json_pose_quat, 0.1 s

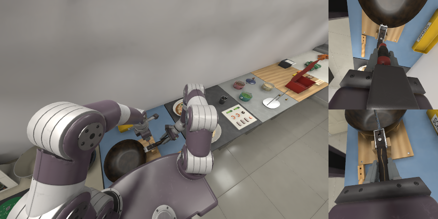R 300 -152 109, -1 73 -68, 100 1 -1, 27. L 305 -50 276, 2 -5 -100, 100 9 2, 31. Base. Camera 10 -33 891, 56 -25 -79, -41 -91 0
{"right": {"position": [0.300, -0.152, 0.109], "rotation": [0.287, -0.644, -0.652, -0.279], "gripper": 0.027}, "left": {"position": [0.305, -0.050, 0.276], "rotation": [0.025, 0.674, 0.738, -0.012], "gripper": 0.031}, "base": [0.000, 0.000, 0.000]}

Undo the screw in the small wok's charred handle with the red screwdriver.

{"right": {"position": [0.300, -0.153, 0.109], "gripper": 0.000}, "left": {"position": [0.304, -0.033, 0.276], "rotation": [0.046, 0.779, 0.625, -0.025], "gripper": 0.021}}
